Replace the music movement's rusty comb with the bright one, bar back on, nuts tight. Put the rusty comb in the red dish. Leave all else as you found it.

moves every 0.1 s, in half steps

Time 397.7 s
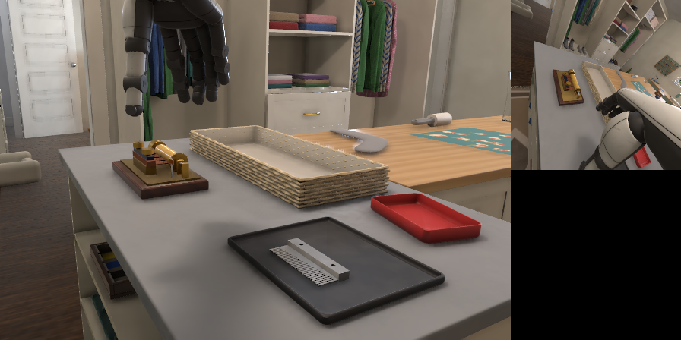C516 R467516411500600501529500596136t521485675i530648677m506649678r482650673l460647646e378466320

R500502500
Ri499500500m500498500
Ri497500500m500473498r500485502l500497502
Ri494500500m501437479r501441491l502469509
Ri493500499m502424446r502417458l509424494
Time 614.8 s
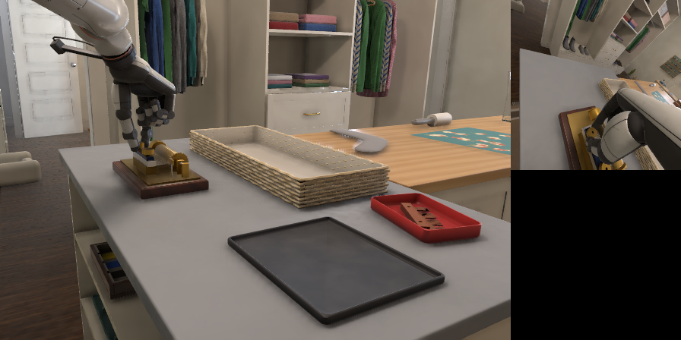C516 R436549491501600500533500594005t522548675i522587677m509561601r486557589l470556581e403469360

Rr500501496
Rm500500496r500501496l500501497
Rm500500496r500501496l500501497
hold
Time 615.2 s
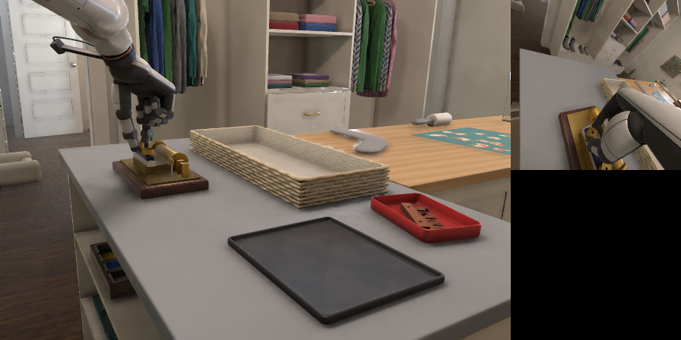C516 R436549491501600500533500594005t522548676i522587677m509562595r486558584l470558576e403469360

Rm500500496r499501497l500501497
hold
Rm500501497r499502498l500501498
R499502497502502501500
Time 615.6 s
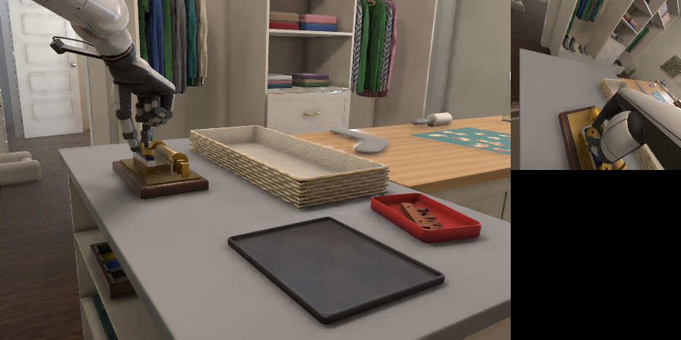C516 R436549491501600500533500594005t522548676i522587677m510562591r486559581l469559573e403469360

R499502497500514500500m500502498r500502498
R499502497500528500500
R498502499500534500500
R498502499500534500500
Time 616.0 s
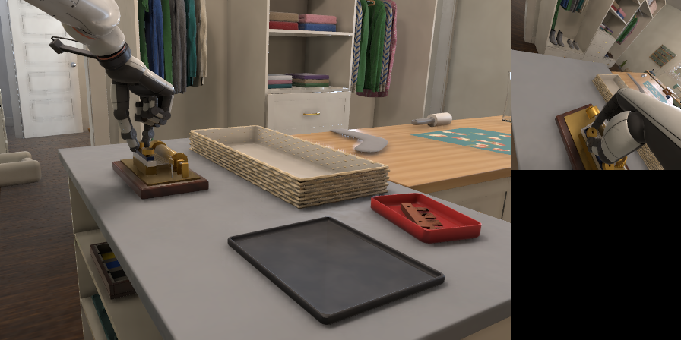C516 R436549491500600500549500587005t520548675i522586677m510564589r486561579l469559572e402469360

R498502499500536500500
R498502499498536499500
R498502499498536499500t507518494i503482494
R498500499499538497500
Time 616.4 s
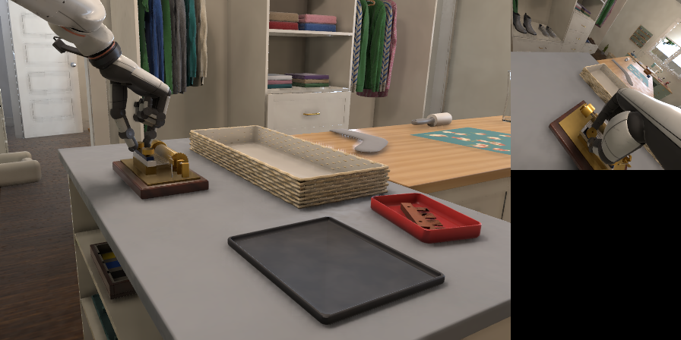C516 R436549491499600500570500571005t518548675i522586677m510564589r486561579l469559572e400470363

R498500499499538497500
R500502500500538500500
R500502500500536500500
R499500502498534499500t509518494i502483494
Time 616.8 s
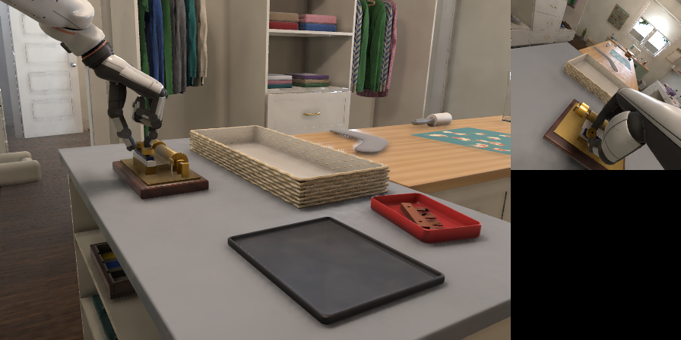C516 R436549491499600501587500549005t517548675i523585677m510564589r486561579l469559572e399472368

R499500502498522499500
hold
Rt511519494i502484495
hold
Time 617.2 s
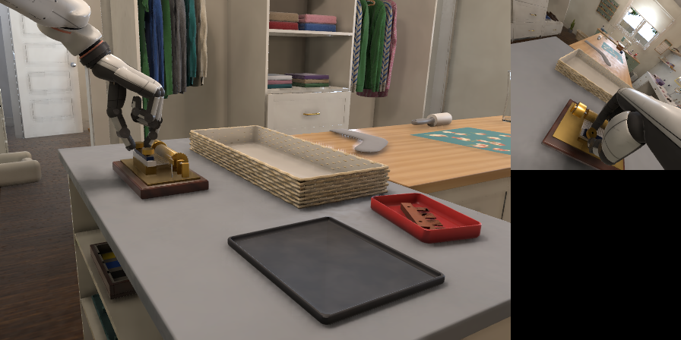C516 R436549491500600500591500541005t517547675i522585677m510564589r486561579l469559572e398473371

R500500500501504498500
R500502500501516498500
R500502500500528500500t512519494
R501502503500536500500
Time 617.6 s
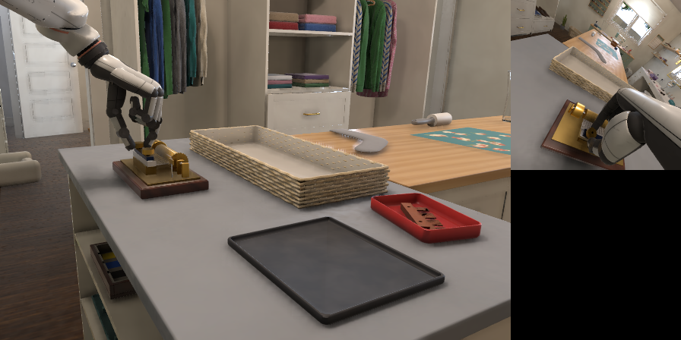C516 R436549491500600500595500531005t517547675i522585677m510564589r486561579l469559572e398474373

R501502503500542500500
R502502501500544500500
R502502501500544500500
R502502501498544499500t513520494i502485495
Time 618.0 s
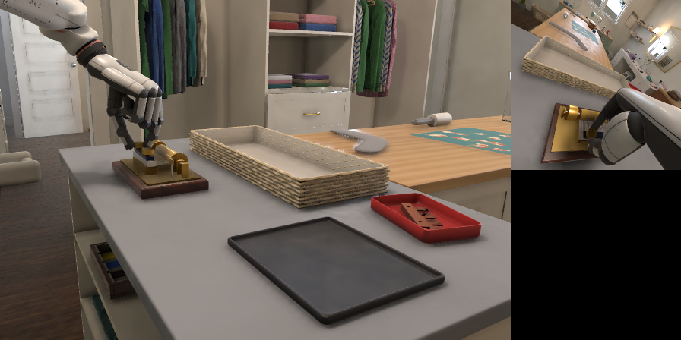C516 R436549491500600501600500500006t517547675i522585677m510564589r486561579l469559572e397480382

R503502502498542499500
R503502499498526499500
R504502498500510500500
hold
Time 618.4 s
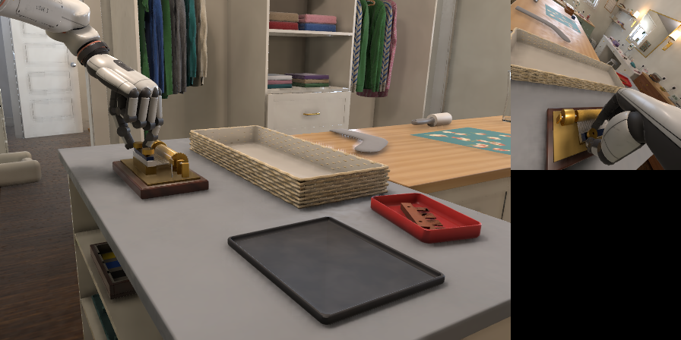C516 R435549491500600500598500481007t521546676i522585677m510564589r486561579l469559572e397485389

hold
Rt508516496i502489497
Rt503505499i501496499
Rt500499500i500501500
Rt500499500i499501500
Rt501499500i499502500
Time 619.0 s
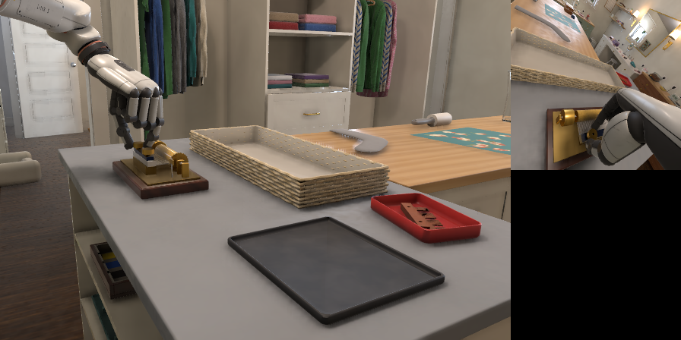C516 R436549491500600500598500481010t520543676i522586677m510564589r486561579l469559572e397485389

Rt501499500i500503500
Rt501495500i500506500m500499502r500499502l500499502
Rt501490500i499509501m500500503
R499500497t501491500i499508501m499498510r500497508l501497507
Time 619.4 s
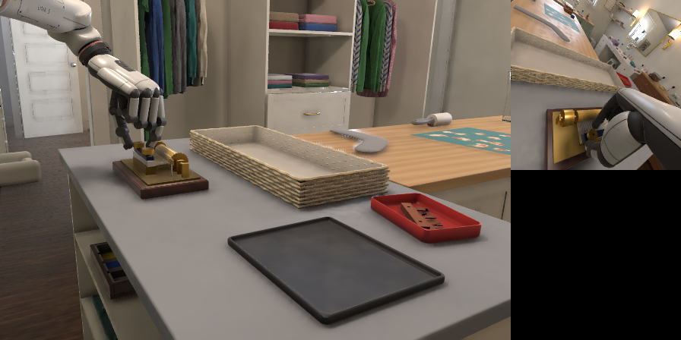C516 R436549491500600500598500480019t521538676i522593677m510563590r486560581l469559574e397485389

R499500497t501495500i500506500m499499508r500498506l501498504
Rt501499500i500503500l501498508
Rt500501500m500500503r500500503
Rm500500503l501499505
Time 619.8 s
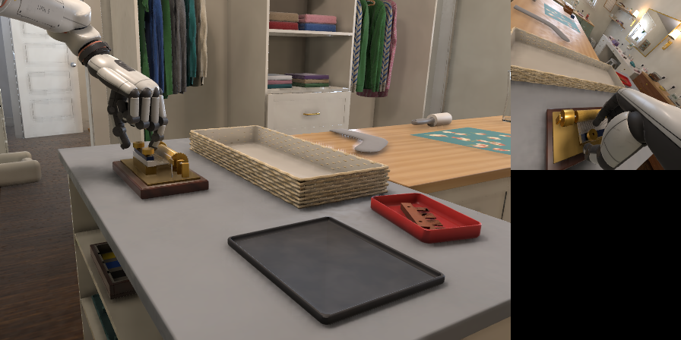C516 R436549491500600500598500480026t521533676i522599678m509562598r486558588l469555582e397485389

Rm500500503r500500503
R501498498m500500503r500500503
R501480498m500500503r500500503
R501462496500498500500t500496500i500503500m500500503r500500503
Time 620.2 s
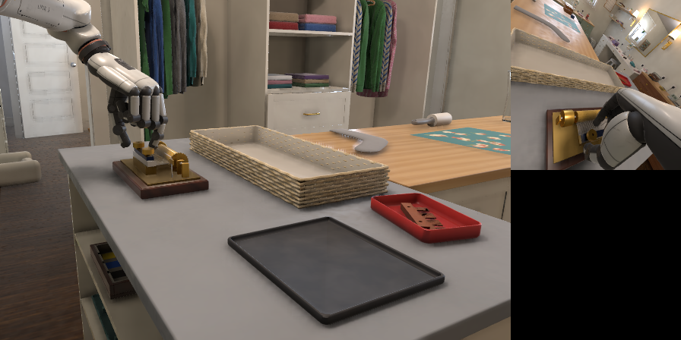C516 R436548491500600500598500480025t521534676i522600678m509561602r486558591l470555584e397485389

R500450490500490500500t500491500i500509500m500501503
R497446483500482500500t500486500i500514500
R497456476500472500500t500483500i499516500
R495470472500466500500t500485500i500514500
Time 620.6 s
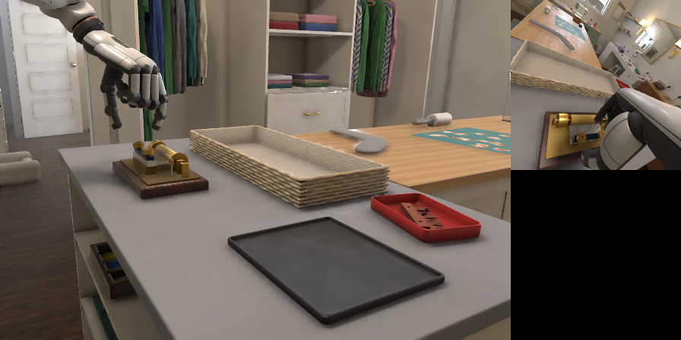C516 R435536488500600500600500494047t521520676i521614678m509562605r486558593l470555584e397480382

R494478469500464500500i500508500
R493478471500464500500
R493478471502464501500
R493478471502464501500
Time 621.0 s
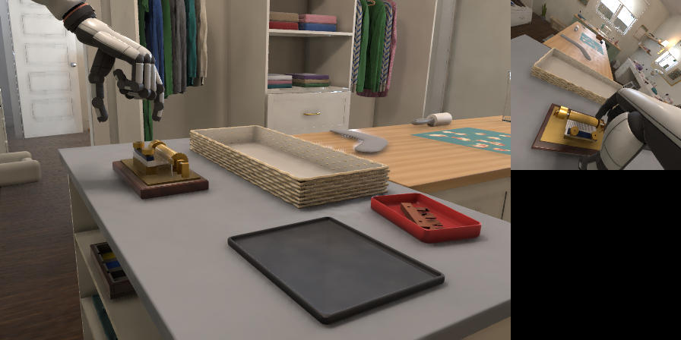C516 R433531483500600500598500522060t521511676i521622678m509562605r486558593l470555584e397472368

R494478469500464500500
R496476471500464500500
R496478471502464501500
R495478472502466501500
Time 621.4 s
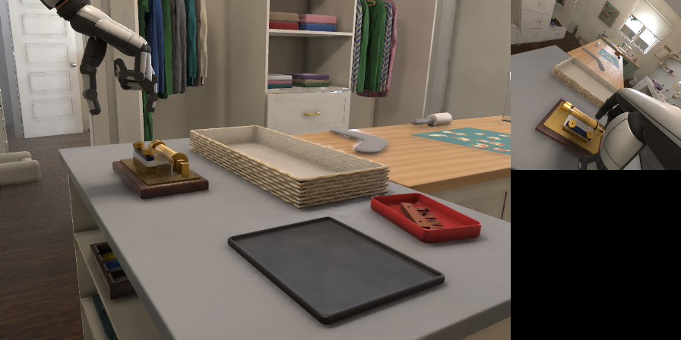C516 R432526477501600500588500548060t521511676i521622678m509562605r486558593l470555584e397467354

R493476471502466501500
R493476471500464500500
R496478471500464500500
R496478471501464503500
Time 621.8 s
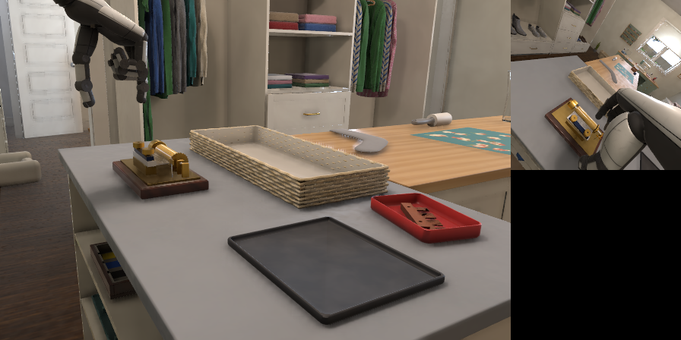C516 R430521471501600500571499570060t521511676i521622678m509562605r486558593l470555584e396465342

R496476471501464503500
R495476472502464501500
R495478472500464500500
R495480472499466502500
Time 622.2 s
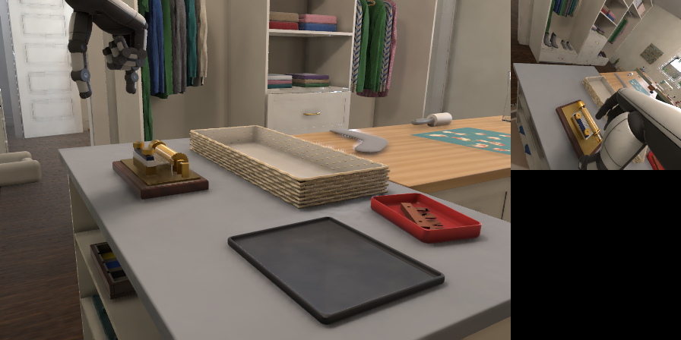C516 R429516465501600500549499587060t521511676i521622678m509562605r486558593l470555584e395464333

R495480475499468502500
R497482476502472501500
R496488481502478501500
R497492486499484502500
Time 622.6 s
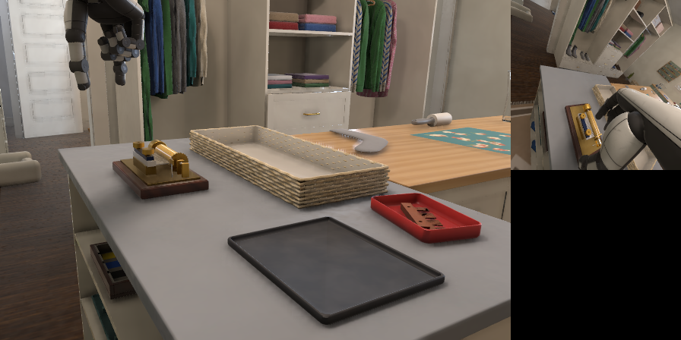C516 R428512460501600501528499596060t521511676i521622678m509562605r486558593l470555584e394464329

R500496493499492502500
hold
hold
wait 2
R501504498
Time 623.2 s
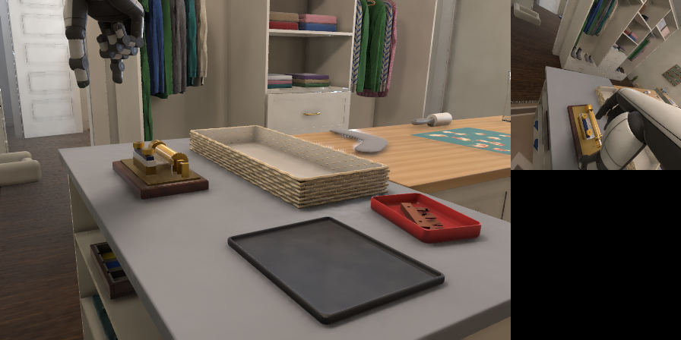C516 R428511460500600500525500597060t521511676i521622678m509562605r486558593l470555584e394464329

hold
hold
hold
hold
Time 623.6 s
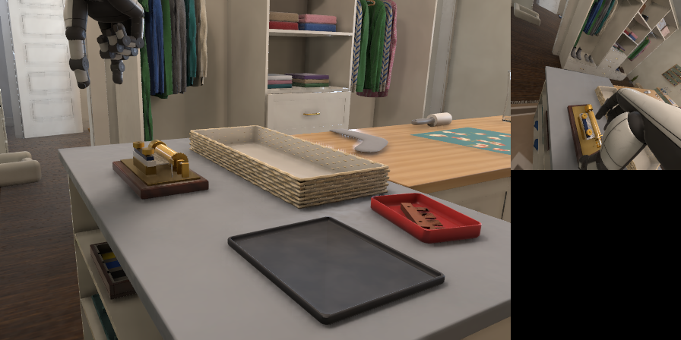C516 R428511460500600500525500597060t521511676i521622678m509562605r486558593l470555584e394464329

hold
hold
hold
hold
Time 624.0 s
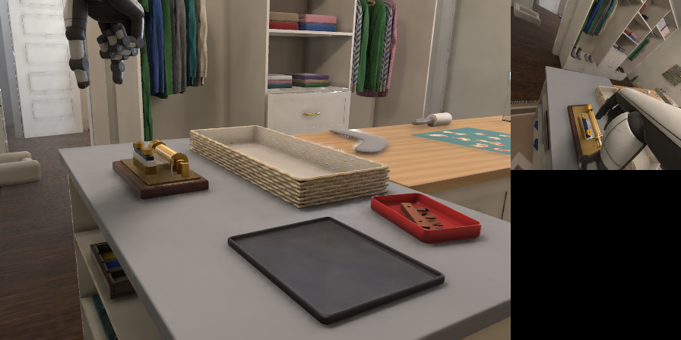C516 R428511460500600500525500597060t521511676i521622678m509562605r486558593l470555584e394464329

done
